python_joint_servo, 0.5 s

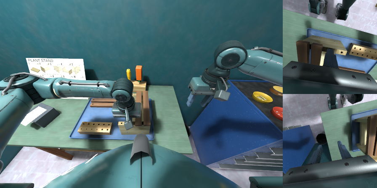R joints 89 62 -78 124 95 -98 64, 366 -236 246, 1 1 -100, 1 100 1, 50. L joints 81 28 -91 121 79 -89 91, 337 56 146, 2 -1 -100, 3 100 -1, 0. Torso joints 410. Base. Head 0 45. Camera 108 0 560, 71 0 -71, 0 -100 0
right.servo_j([1.547, 1.076, -1.370, 2.169, 1.663, -1.716, 1.113])
right.gripper.move(0.050)
left.servo_j([1.410, 0.496, -1.589, 2.113, 1.378, -1.553, 1.594])
left.gripper.move(0.000)
torso.move(0.410)
base.move(0.000, 0.000, 0.000)
head.move(-0.001, 0.787)

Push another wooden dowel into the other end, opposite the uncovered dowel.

right.servo_j([1.550, 1.075, -1.367, 2.168, 1.668, -1.720, 1.114])
left.servo_j([1.461, 0.540, -1.535, 2.118, 1.478, -1.594, 1.477])
torso.move(0.409)
